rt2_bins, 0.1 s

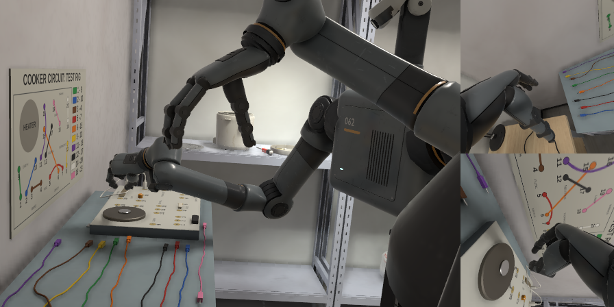R 566 -498 130, -7 -70 -71, 91 -33 24, 7, tips 17 30 124, 25 62 125, 6 44 75, -13 40 66. L 547 184 372, 0 0 -100, -100 0 0, 96, tips 17 13 122, 29 -106 123, 6 -107 125, -18 -107 121. Base. Camera 769 811 468, -37 -91 -17, -93 36 8

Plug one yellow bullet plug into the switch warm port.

0 137 148 125 127 129 119 237 128 128 128 128 128 128 128 128 128 128 128 128 128 128 128 128 128 128 0 128 128 128 128 128 128 128 128 128 128 128 128 128 128 128
